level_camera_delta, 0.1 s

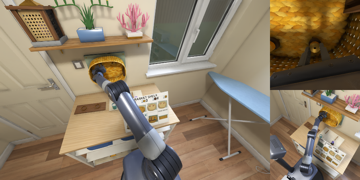R -340 418 791, -25 0 97, -92 30 -24, 29. Base. Head -14 43. Camera 810, 0 68 73, 100 0 0

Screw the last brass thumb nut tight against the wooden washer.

R500500500486500554471 B500500500 E499500
